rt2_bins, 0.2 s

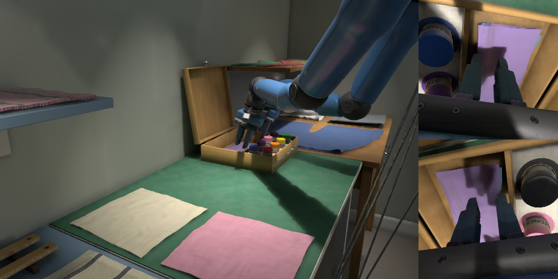R 592 -321 74, 29 2 -96, -95 -6 -29, 26. L 582 -157 75, 30 1 -95, 95 6 30, 21. Base. Camera 5 877 426, 55 -79 -27, -82 -57 -1

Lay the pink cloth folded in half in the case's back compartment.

0 128 130 139 128 126 128 171 128 130 139 130 126 128 170 128 128 128
